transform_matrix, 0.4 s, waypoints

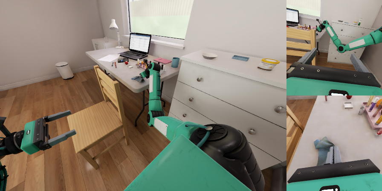R 761 -558 766, 78 4 -62, 12 -99 10, 2. L 496 22 852, -3 -100 -8, -100 3 -2, 110. Camera 121 -56 1178, 60 -50 -62, -64 -77 0
right matrix: 0.612 0.125 0.781 0.761 0.156 -0.987 0.036 -0.558 0.776 0.100 -0.623 0.766; gripper: 0.002
left matrix: -0.018 -0.999 -0.031 0.496 -0.079 0.033 -0.996 0.022 0.997 -0.015 -0.080 0.852; gripper: 0.110

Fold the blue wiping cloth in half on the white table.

right matrix: 0.643 0.128 0.755 0.767 0.087 -0.992 0.094 -0.584 0.761 0.006 -0.649 0.761; gripper: 0.000
left matrix: -0.019 -0.999 -0.032 0.496 -0.078 0.033 -0.996 0.022 0.997 -0.016 -0.079 0.852
